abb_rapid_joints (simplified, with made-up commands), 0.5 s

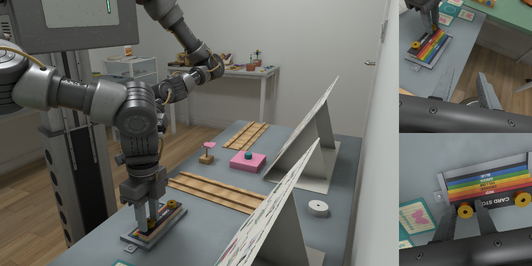R joints 61 10 -91 69 -73 -24 130, 498 -98 51, 0 0 -100, -27 96 0, 32. L joints 15 39 -80 124 3 -37 -153, 298 22 132, 37 -73 -57, -89 -46 0, 38. Torso joints 885. Base. Camera 990 -407 487, -66 65 -37, 71 70 -3
T_ROB_R: MoveAbsJ [60.7,10.3,-90.9,69.2,-73.3,-24.5,129.8], v10, fine, tool0;
T_ROB_R: g_MoveTo 32.1;
T_ROB_L: MoveAbsJ [15.4,39.2,-80.3,124.5,2.9,-37.2,-153.5], v10, fine, tool0;
T_ROB_L: g_MoveTo 38.2;
Set_torso [884.9];
Set_base [0.0,0.0,0.0];

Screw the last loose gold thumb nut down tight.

T_ROB_R: MoveAbsJ [67.0,9.4,-104.5,72.0,-65.7,-16.3,75.6], v150, fine, tool0;
